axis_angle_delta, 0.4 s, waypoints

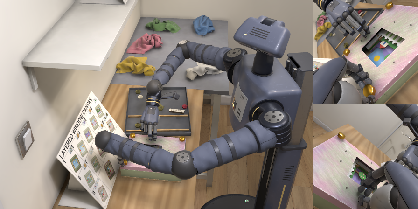R 453 -98 85, 8 25 -96, 24 93 26, 2, tips 15 40 123, 24 56 125, 6 56 126, -10 40 66, -21 39 60. L 585 34 84, 0 -1 -100, 45 89 0, 18, tips 15 -30 124, 23 -63 125, 6 -62 125, -10 -43 56, -22 -42 50. Base. Camera 554 1149 1165, -8 -81 -59, -99 11 -2

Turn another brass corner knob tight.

right position: -0.1 -0.2 -1.3; rotation: -0.38 0.90 0.20 0.7; gripper: 2.0; thumb: 0.1 -1.8 0.4; index: 0.0 0.0 0.0; middle: 0.0 0.0 0.0; ring: 0.0 0.0 0.0; little: 0.0 0.0 0.0
left rotation: 0.20 0.00 0.98 1.9; gripper: 2.3; thumb: 0.0 0.3 0.0; index: 0.0 -0.3 0.0; middle: 0.0 -0.3 0.0; ring: 0.0 0.0 0.0; little: 0.1 0.1 0.0
base: 0.0 0.0 0.0
